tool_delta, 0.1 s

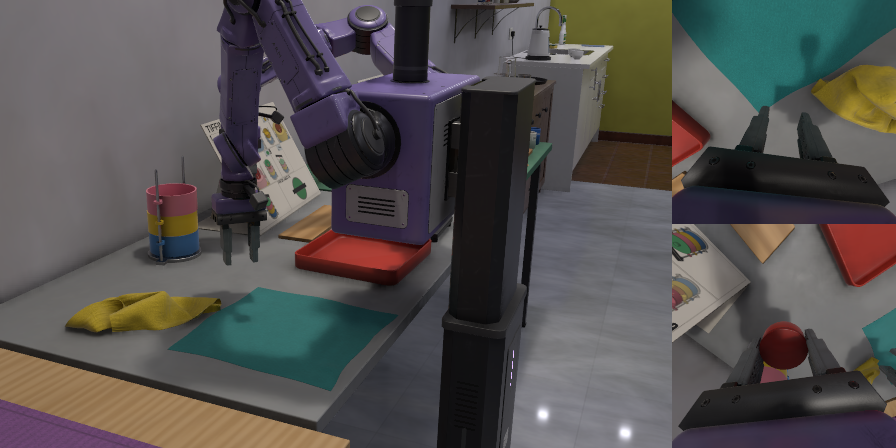R -207 405 1615, 0 100 -1, 61 -1 -79, 57. L -178 489 1338, 0 100 0, -93 0 -36, 41. Base. Camera 577, 0 30 95, 100 -1 0

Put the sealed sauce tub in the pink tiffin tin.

R461496487500500500499 L500500500 B500500500
